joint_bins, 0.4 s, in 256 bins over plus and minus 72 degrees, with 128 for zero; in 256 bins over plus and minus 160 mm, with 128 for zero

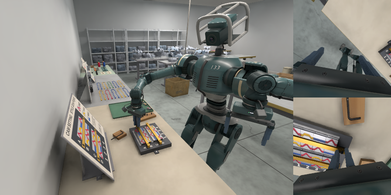R joints 68 36 -78 90 -108 88 30, 493 -170 58, 1 1 -100, 37 -93 -1, 17. L joints 136 90 -122 133 -80 100 -113, 297 349 232, 0 0 -100, 39 -92 0, 110. Torso joints 422. Base. Camera 839 556 574, -46 -80 -38, -86 50 0

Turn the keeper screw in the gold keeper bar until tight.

133 129 121 128 132 124 37 41 128 128 128 128 128 128 128 255 128 128 128 128
